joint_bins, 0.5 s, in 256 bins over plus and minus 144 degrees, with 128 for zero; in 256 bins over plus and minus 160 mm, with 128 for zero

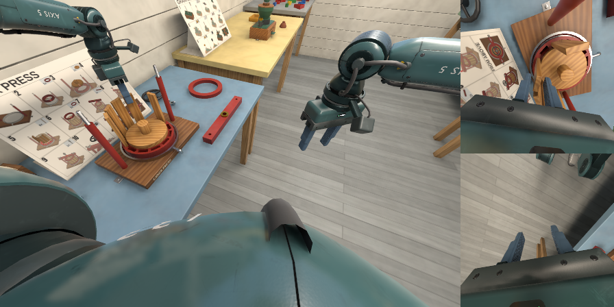R joints 106 34 -104 102 -78 82 -143, 447 -120 899, 0 0 -100, -49 87 0, 54. L joints -52 133 21 65 -49 70 -45, 517 489 893, 0 0 -100, -65 -76 0, 26. Torso joints 298. Base. Head 14 51. Camera 103 19 1220, 61 16 -77, 25 -97 0

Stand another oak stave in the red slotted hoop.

128 128 128 128 128 128 128 126 138 124 124 132 126 133 129 60 128 128 128 128 128 128
